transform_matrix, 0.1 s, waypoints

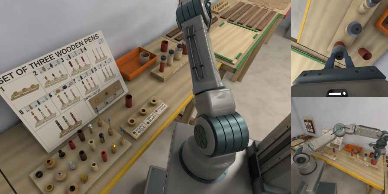R 175 -667 981, 0 -1 -100, 99 16 0, 30. Base. Camera 216 312 1495, 12 -67 -73, -97 -23 5
matrix: -0.158 0.987 0.003 0.175 0.987 0.158 -0.005 -0.667 -0.006 0.002 -1.000 0.981; gripper: 0.030
base: 0.000 0.000 0.000

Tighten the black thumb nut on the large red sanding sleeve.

matrix: -0.197 0.980 0.002 0.177 0.980 0.197 -0.005 -0.666 -0.006 0.001 -1.000 0.981; gripper: 0.033
base: 0.000 0.000 0.001
